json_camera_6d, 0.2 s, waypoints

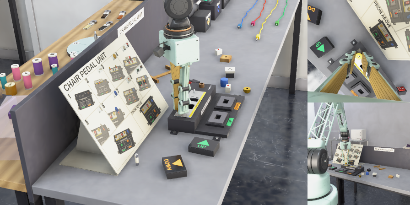R 87 7 1642, 5 88 47, -39 -41 82, 22. Camera 864, -6 -88 -47
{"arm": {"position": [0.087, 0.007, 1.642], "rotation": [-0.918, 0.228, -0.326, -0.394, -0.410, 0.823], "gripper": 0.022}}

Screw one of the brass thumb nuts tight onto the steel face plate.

{"arm": {"position": [0.087, 0.007, 1.642], "rotation": [-0.821, 0.305, -0.483, -0.569, -0.356, 0.742], "gripper": 0.032}}
